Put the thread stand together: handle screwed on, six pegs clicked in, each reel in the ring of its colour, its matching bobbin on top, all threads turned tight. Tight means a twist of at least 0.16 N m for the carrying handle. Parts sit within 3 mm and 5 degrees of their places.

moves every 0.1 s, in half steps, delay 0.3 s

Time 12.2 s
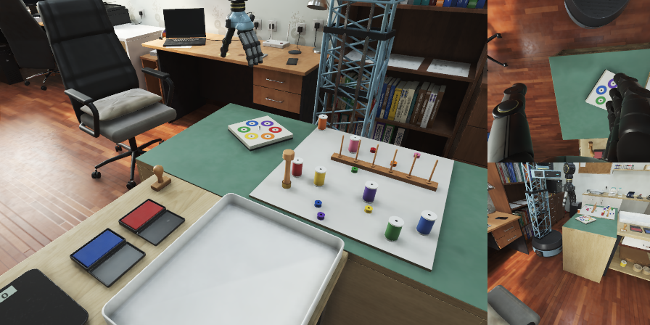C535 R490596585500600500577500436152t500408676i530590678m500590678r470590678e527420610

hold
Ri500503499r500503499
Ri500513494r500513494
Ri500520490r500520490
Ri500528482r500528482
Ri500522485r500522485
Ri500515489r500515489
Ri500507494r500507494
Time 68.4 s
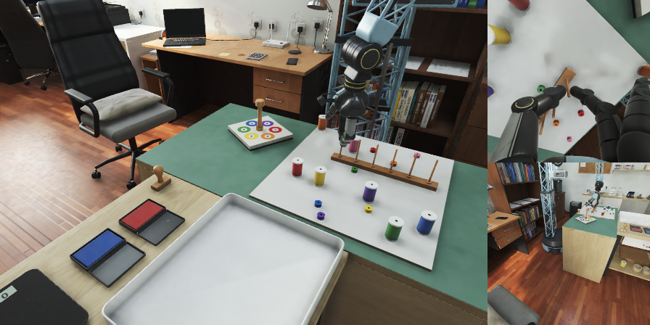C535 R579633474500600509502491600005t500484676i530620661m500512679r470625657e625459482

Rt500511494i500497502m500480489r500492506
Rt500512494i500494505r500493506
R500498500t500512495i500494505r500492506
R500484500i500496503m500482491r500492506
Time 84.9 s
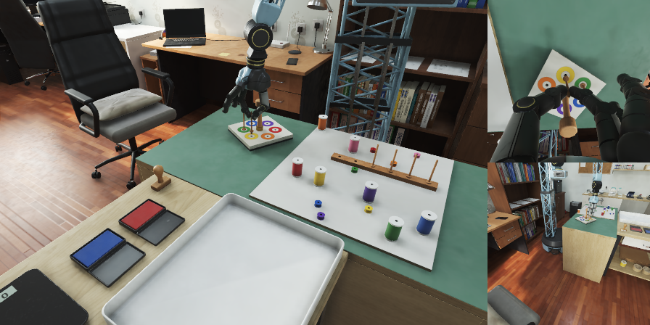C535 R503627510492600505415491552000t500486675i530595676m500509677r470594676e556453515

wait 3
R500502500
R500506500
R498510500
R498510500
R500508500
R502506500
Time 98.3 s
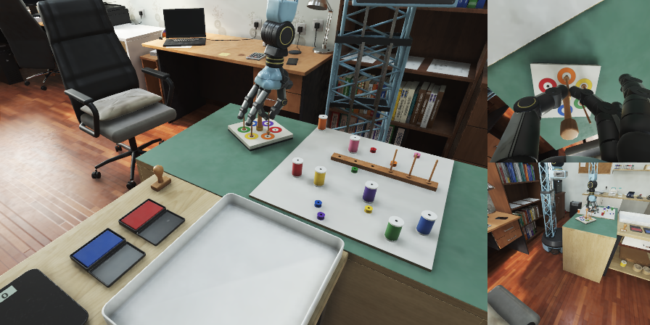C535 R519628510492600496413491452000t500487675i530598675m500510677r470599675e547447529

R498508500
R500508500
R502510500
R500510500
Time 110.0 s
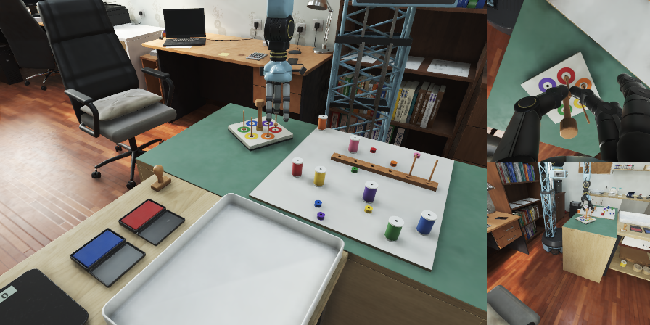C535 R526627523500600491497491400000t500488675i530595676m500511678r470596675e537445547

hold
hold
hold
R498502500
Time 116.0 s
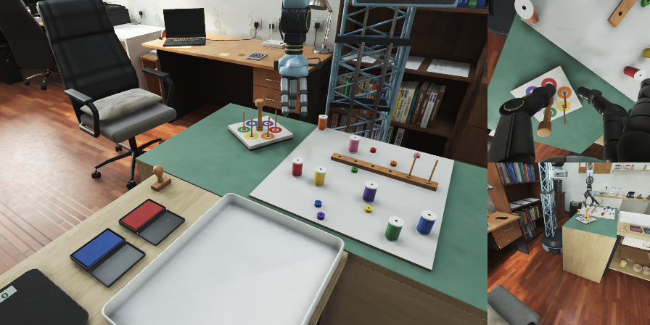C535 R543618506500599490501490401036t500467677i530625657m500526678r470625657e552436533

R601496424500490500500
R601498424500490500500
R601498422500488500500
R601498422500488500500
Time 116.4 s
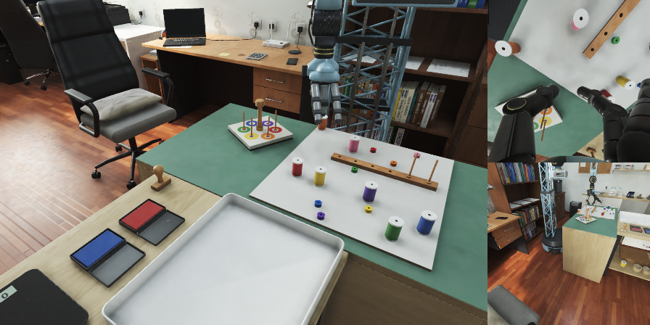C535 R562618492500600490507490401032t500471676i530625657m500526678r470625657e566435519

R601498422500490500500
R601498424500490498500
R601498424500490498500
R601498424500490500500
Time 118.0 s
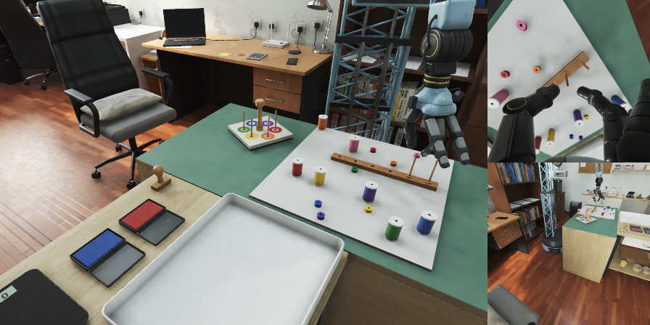C535 R625623445502600491525491404032t500471676i530625657m500526678r470625657e619445489

hold
hold
hold
hold
R500512500t500504499m500497500
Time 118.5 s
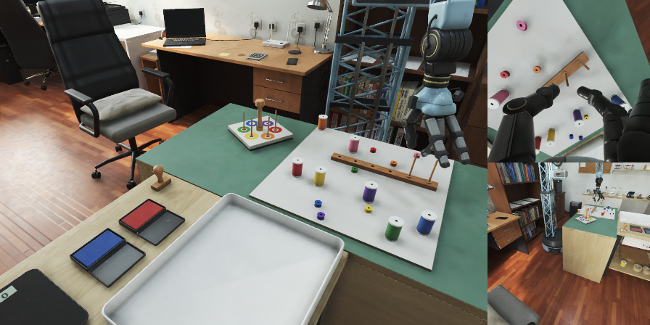C535 R625623445502600491525491404032t500471676i530625657m500526678r470625657e619445489

R500526500t500506499m500496500
R500538500t500506500m500496500
R502540500t500505500m500496500
R502532500t500504500m500496500
R500520500t500505500m500496500
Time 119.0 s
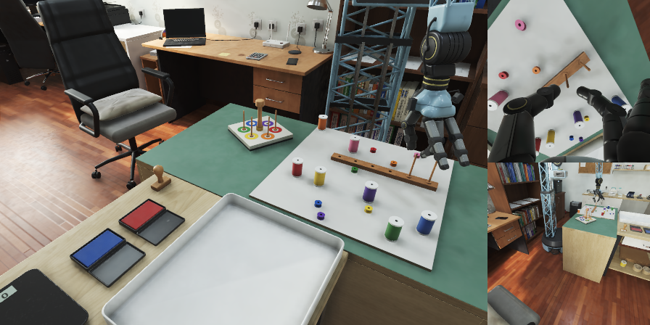C535 R625626445502600491525491404028t500473676i530625657m500524678r470625657e619447488

Rt500505500m500496500
R500502502t500505500m500496500
Rt500505500m500496500
Rt500505500m500496500
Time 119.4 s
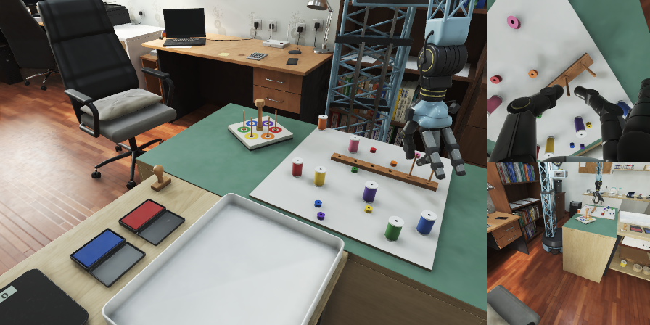C535 R625633445502600491525491404017t500479676i530625657m500519678r470625657e620453485

Rt500505500m500496500
Rt500505500m500496500
Rt500505500m500495500
Rt500501500m500499500
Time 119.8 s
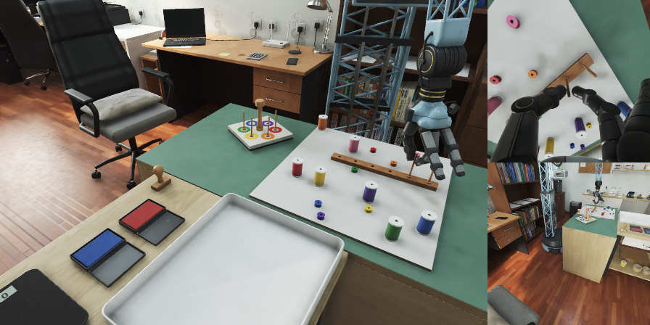C535 R625633445502600491525491404007t500485676i530625657m500515678r470625657e620453485

R500496500t500504498i500497502m500492497r500498502
R500484500t500508496i500493506m500485493r500494505
R495466503t500511494i500493506m500481491r500491508
R474446520500498500500i500492506r500492507
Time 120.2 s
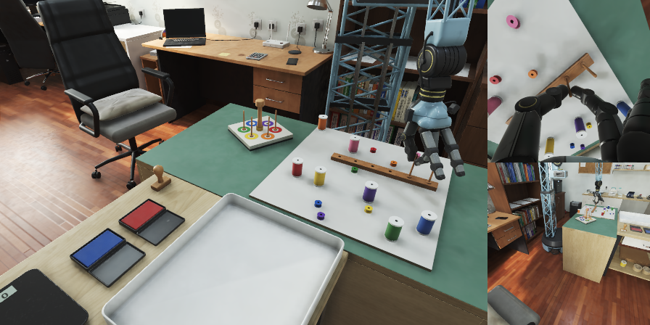C535 R625633445502600491525491404003t500487676i530625657m500513679r470625657e620453485

R450436542500494500500t500512495i500492506m500482492r500492506
R426444564500490500500i500492506r500492506
R411460580502486498500i500492505r500494504
R402474584502482498500i500492505r500498501
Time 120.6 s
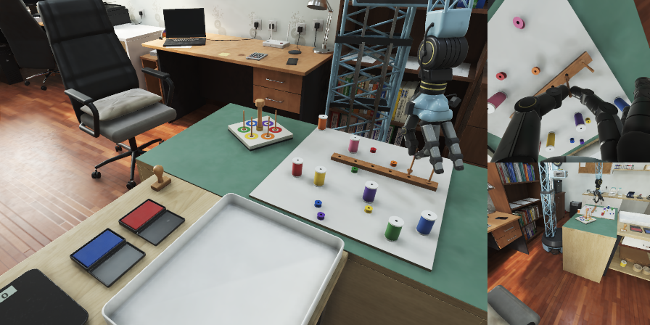C535 R622624447502600491526491404000t500489675i530616664m500511678r470617664e615443490

R400480586500480500500t500511495i500492505
R402482586500478500500i500492505r500502499
R402484586502478500500i500492504
R402486584502478498500
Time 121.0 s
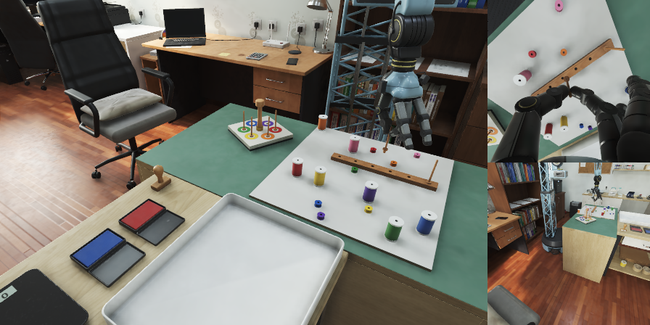C535 R605617462503600491535491407000t500489675i530607670m500512678r470606671e601436498

R404486585502478498500
R404484583500476500500i500496501e411486580
R404486585500474500500e419486581
R402486584500476500500e422488586
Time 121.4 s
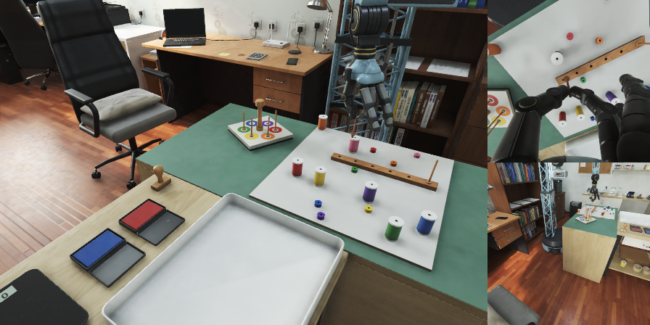C535 R584613480504600492550491414000t500489675i530598675m500512678r470606671e581432511

R400486586500476500500e428488589
R402486586502476500500e434490590
R402484586502476500500e444490588
R402484584500478500500e450492587
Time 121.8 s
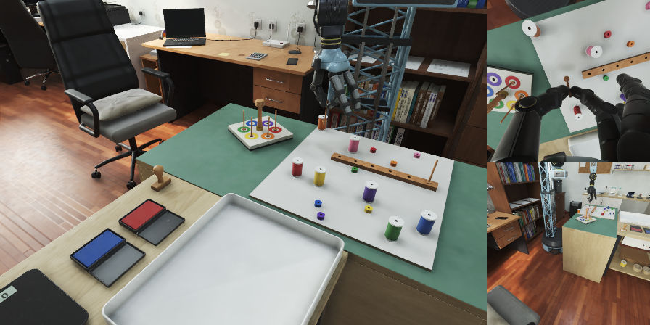C535 R564610497506600493565491424000t500489675i530594676m500512678r470607671e562428529

R404486583500480500500
R404494583500482500500
R407506581500484500500
R421540569500488500500
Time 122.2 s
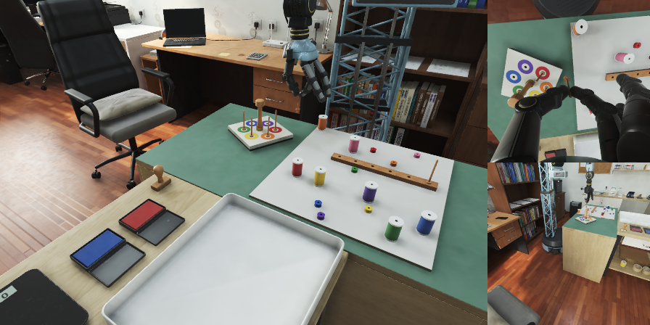C535 R543607516507600494577491437000t500489675i530594676m500512678r470607671e550426548

R440574552502492500500
R465586528502494500500
R484578511
R497556506
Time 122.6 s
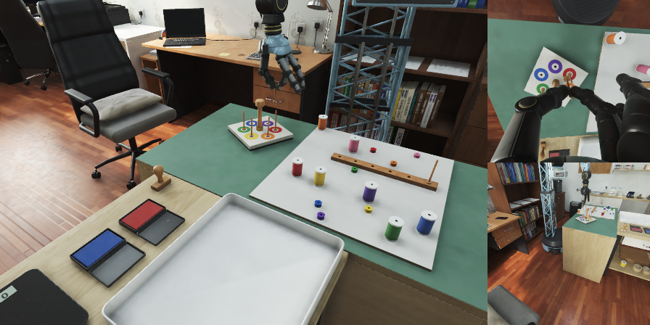C535 R523609532508600495584490446000t500489675i530594676m500512678r470607671e538430567

R502536500
R500516498
R500506500
hold
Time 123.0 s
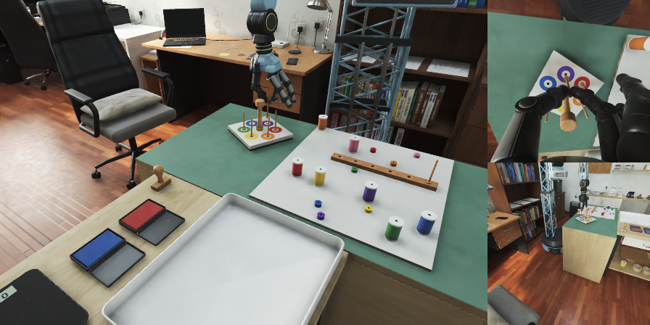C535 R518625537509600496585490449000t500489675i530594676m500512678r470607671e529445567

R502500500
hold
hold
hold
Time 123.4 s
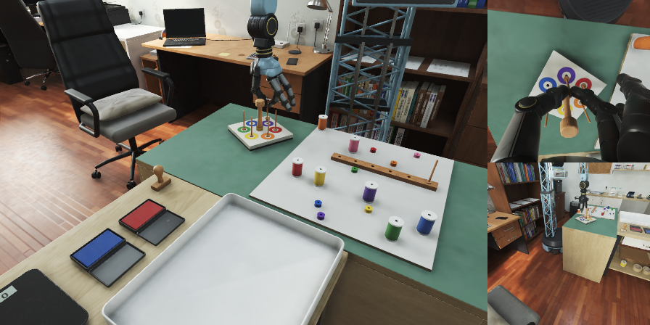C535 R518627537508600496585491449000t500489675i530594676m500512678r470607671e528446565

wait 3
R500504502498500500500
R498508502498500498500
R498510502498500498500
R500510500498500498500
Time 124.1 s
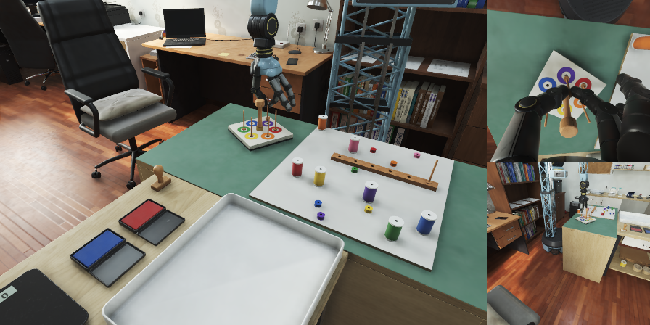C535 R518627537508600495585491449000t500489675i530594676m500512678r470607671e528447565

R500510500
R500510500498500500500
R500510500
R500508500
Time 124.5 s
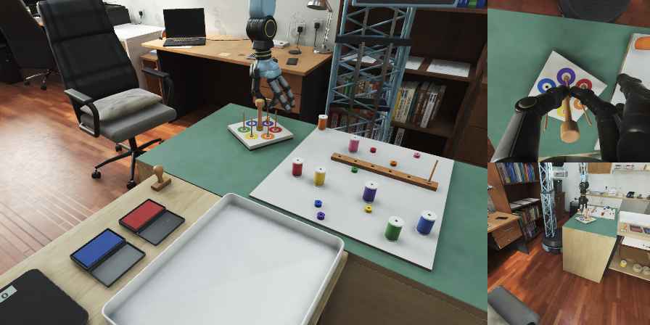C535 R518629537510599494585489449000t500489675i530594676m500512678r470607671e526449567

R500508500
R500510500
hold
hold
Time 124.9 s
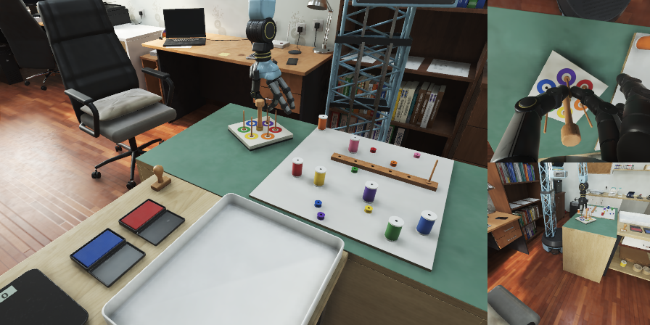C535 R518631537510599494585489449000t500489675i530594676m500512678r470607671e525451568

R502502500t500509496m500484493
Rt500504499m500493498r500501500
Rt500499500m500500501
Rm500501500
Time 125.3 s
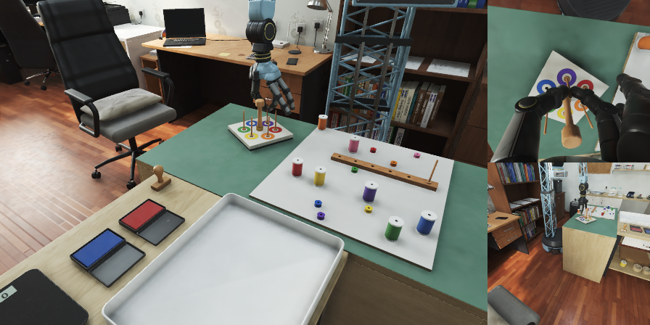C535 R518632537510599494585489449000t500489675i530594676m500512678r470607671e525451568

R500502500t500499500
R500500500t500499500m500500499r500499501
R500496500t500497500i500504498m500502500r500501500
R502492500t500495500m500503500r500502499
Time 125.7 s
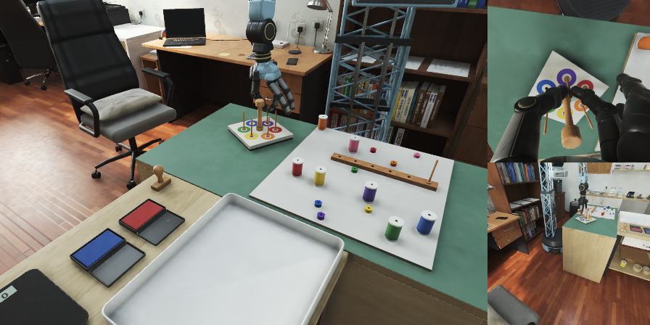C535 R518632537510599494585489449003t500488675i530594676m500514678r470607671e525451568

R500478500m500503499
R500462500i500511495m500501500r500507495
R500458500t500498500i500514492r500507495
R502466500i500520488r500506495
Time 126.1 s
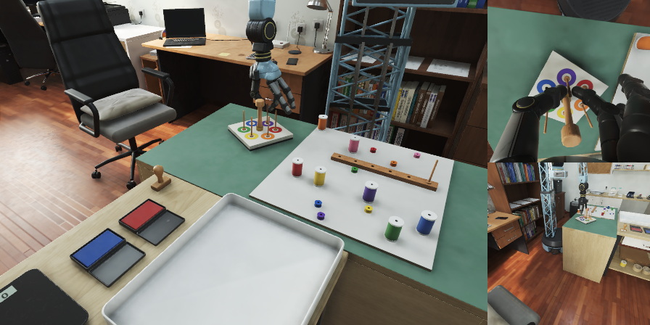C535 R518631537510599494585489449008t500485675i530597675m500516678r470608671e525451568

R500482500t500499500i500517488r500506496
Ri500513491r500505496
R500500500t500499500i500507494r500507495
Ri500504497
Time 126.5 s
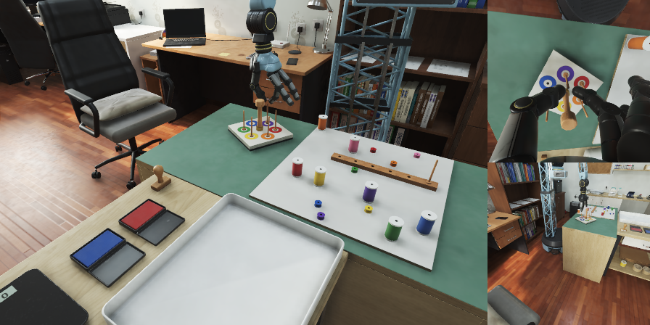C535 R518623537509599494585489449011t500482675i530617663m500516678r470613667e528443571

R502498498r500505496
R509496493i500504497r500507494
R519494487i500502498
R520496487
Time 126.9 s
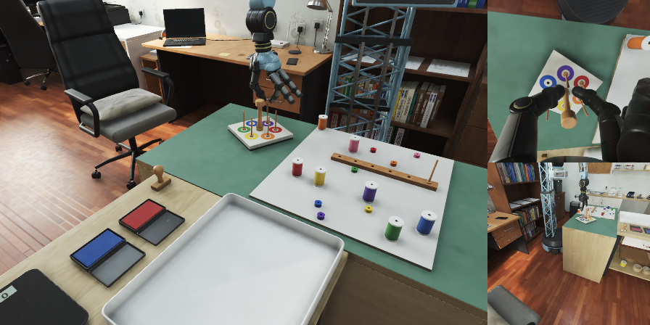C535 R518623537510599494585489449012t500481676i530623659m500516678r470619662e528443571

R516500491i500501499
R507506495
R502508498
R500508500
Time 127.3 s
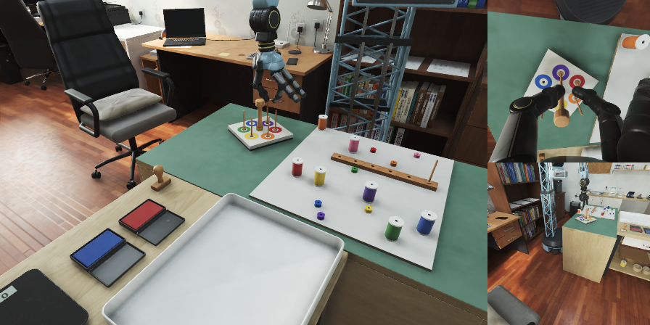C535 R522622535509599494585489449012t500481676i530623659m500516678r470624657e530442568

R500510502
R498512502
R498512502t500499501
R500514500t500497502
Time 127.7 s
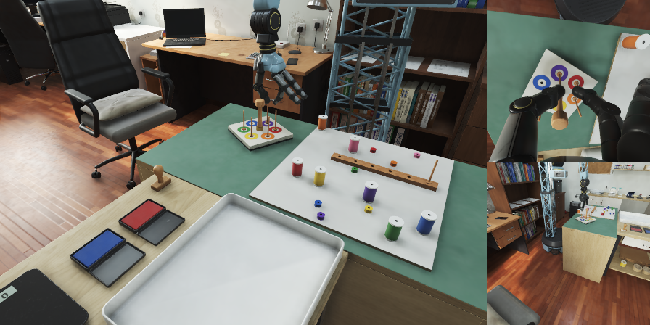C535 R522623534510599494585489449012t500481675i530623658m500516678r470624657e529443567

R500516500t500495503
Rt500493503
Rt500492504
Rt500491504
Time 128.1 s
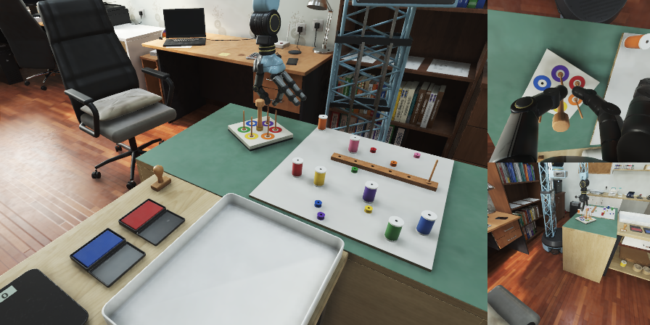C535 R521625535509599494585489449007t500486674i530623658m500516678r470624657e529445566

Rt500491504
R502508500t500490504
R502506500t500489504m500502500
R502494500t500484504m500505500
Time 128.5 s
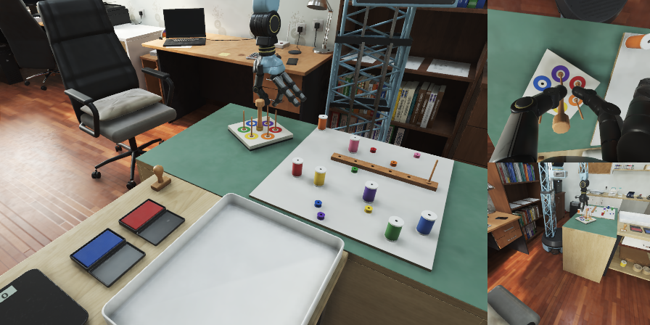C535 R521625535509599494585489449009t500485675i530623658m500516678r470624657e528445566

R509480493t500480503m500508500
R533470471500494498500t500482501m500509500
R562468446500488500500t500496498
R584476427500480500500t500504498
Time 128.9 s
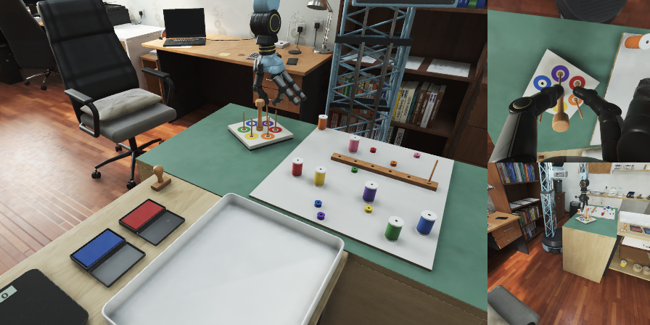C535 R521624535509599494585489449021t500475678i530623658m500519678r470624657e529444566

R595486419500476500500
R595494419502472500500t500505499
R596496417502468500500
R598496416500466500500e565498406
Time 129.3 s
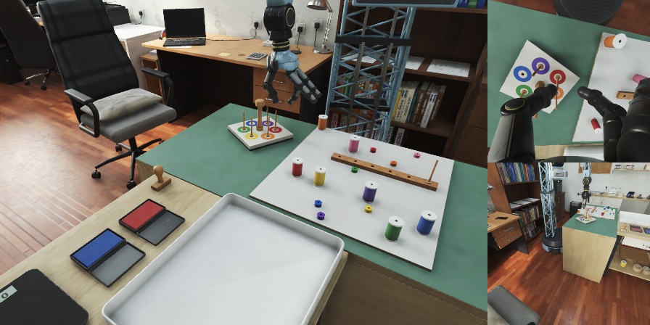C535 R535619523510599495590489458036t500468677i530623658m500526678r470624657e536438557

R598498418500464500500e569498408
R598498418500462500500e570500415
R598498416500460500500
R596498415500460500500
